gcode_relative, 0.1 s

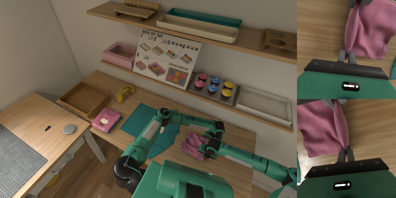R 492 -83 43, 9 3 -100, 1 -100 -3, 7. L 610 -83 44, 1 2 -100, 0 100 2, 10. Base. Camera -46 64 1091, 58 33 -75, 49 -87 0

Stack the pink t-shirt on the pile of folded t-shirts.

T1 G91 G1 X-2.3 Y2.9 Z8.3 A-0.2 B0.3 C0.0 S4.4
T2 G91 G1 X-3.1 Y3.1 Z8.0 A-0.6 B-0.1 C-0.1 S5.7
